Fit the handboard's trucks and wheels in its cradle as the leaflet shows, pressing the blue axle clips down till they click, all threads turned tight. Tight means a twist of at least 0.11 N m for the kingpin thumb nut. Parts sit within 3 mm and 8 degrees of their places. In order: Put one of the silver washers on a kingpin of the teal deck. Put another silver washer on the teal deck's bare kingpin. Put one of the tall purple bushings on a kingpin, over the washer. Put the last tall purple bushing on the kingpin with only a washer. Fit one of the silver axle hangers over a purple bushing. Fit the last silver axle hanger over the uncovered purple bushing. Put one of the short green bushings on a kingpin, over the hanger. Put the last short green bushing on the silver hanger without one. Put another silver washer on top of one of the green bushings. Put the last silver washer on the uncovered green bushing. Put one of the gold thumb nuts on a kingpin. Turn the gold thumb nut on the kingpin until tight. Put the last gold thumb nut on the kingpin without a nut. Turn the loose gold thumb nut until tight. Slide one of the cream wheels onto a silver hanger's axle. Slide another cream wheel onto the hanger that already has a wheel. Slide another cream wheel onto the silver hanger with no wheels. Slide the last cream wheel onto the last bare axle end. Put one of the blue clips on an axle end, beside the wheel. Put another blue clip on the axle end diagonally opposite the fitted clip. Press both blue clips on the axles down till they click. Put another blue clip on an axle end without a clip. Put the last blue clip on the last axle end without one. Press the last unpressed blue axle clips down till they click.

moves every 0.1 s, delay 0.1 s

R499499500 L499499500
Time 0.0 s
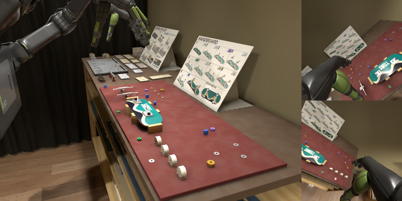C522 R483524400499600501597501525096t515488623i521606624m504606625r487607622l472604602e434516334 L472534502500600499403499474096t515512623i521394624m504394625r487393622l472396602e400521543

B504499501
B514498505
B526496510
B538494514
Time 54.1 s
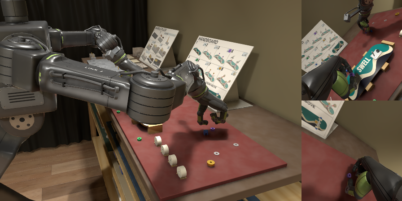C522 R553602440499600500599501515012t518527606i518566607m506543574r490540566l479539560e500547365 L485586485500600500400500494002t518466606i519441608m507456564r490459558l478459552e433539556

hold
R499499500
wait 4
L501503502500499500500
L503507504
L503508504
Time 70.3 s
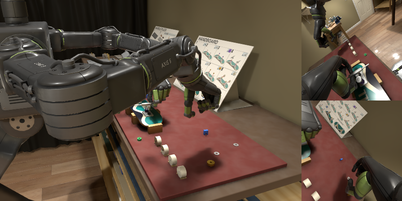C522 R534577407499600500576501565012t517528607i517566608m506544574r490541566l478539559e476533327 L503590456493600494465503594000t519466606i520445608m507455563r490457556l478458551e451540539

L498510500
L498506501t500496499i500504498
L499503501t500499499i500501499
Lt500501500i500499500
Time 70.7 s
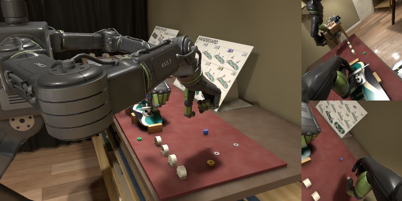C522 R534577407499600500576501565012t517528607i517566608m506544574r490541566l478539559e476533327 L503593456493600494465503594001t519466606i519445608m507455563r490457556l478458551e451542539

Lt500504501i500497500
Lt500506502i500495500
Lt499507500i499492499m500501505r500500503l500502504
Lt499501499m500501506r500501504l500501503
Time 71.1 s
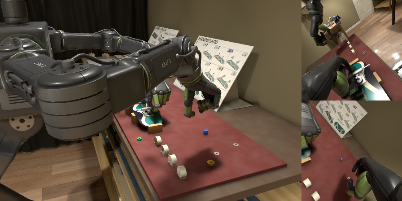C522 R534577407499600500576501565012t517528607i517566608m506544574r490541566l478539560e476533327 L503593456493600495465503594011t518473607i519437608m507456565r490457558l478459553e451542539

Li499497500m500500506r500502507l501502506
L498497501t499499500i499498501m500500506l500500503
L498490501i499499500m500500505r500500503l500500503
L499482501m500500504r500500502l500500502e501489500
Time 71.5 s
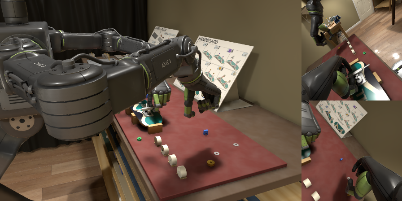C522 R534578407499600500576501565012t517528607i517566608m506544574r490541566l478539559e476533327 L503591456493600494465503594011t517471607i517435608m507456573r490459564l478460557e451541539

L498479503r500500502e501487500
L496479508e497488505
L492486520r500501501l500500501
L487493534500500499500r500501501
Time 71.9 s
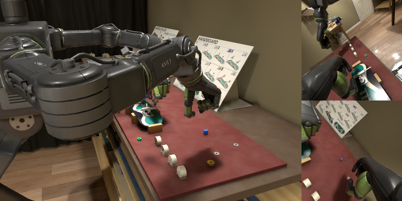C522 R534578407499600500576501564012t517528607i517566608m506544574r490541566l478539559e476533327 L501584460493600495465503594011t517472607i517435607m507456574r490459565l478460558e448536542

L482497545501500499500
L480497552501500499500l501501501e464499534
L479497555501500498500e460498533
L479497555501500498500
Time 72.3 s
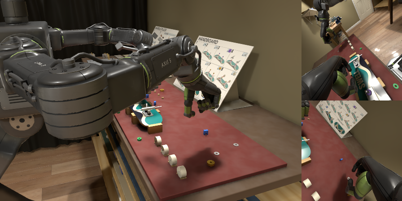C522 R534577408499600500576501565012t517528607i517566608m506544574r490541566l478539559e476532327 L493583481496600495465503594011t517472607i517435607m507456574r490460566l479461560e433536556

L479498555502500499500
L479497554502500499500
L479497555
L480498554501500499500e460498515
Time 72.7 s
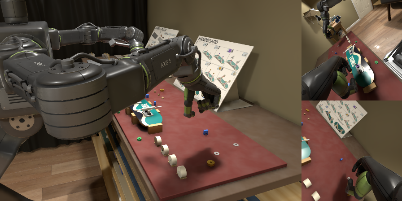C522 R534577407499600500576501565012t517528607i517566608m506544574r490541566l478539559e476533327 L484582505498600497465502594011t517472607i517435607m507456574r490460566l479461560e414538566

L481503552501500499500e464498511
L482510548501500499500e467503508
L486523534501500499500e478507504
L491532522
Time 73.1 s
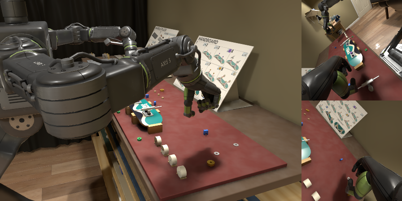C522 R534577408499600500576501565012t517528607i517566608m506544574r490541566l478539560e476532327 L477587524501600499465502594011t517472607i517435607m507456574r490460566l479461560e400538569

L496528510
L498519503
L499509500
hold
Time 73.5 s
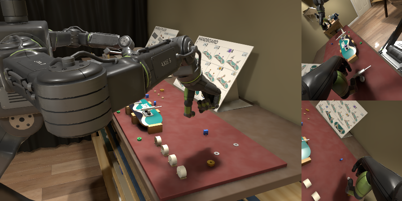C522 R534578408499600500576501565012t517528607i517566608m506544574r490541566l478539559e476532327 L476596527500600499465501594011t517472607i517435607m507456574r490460566l479461560e399541569

hold
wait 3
L500498498
hold
hold
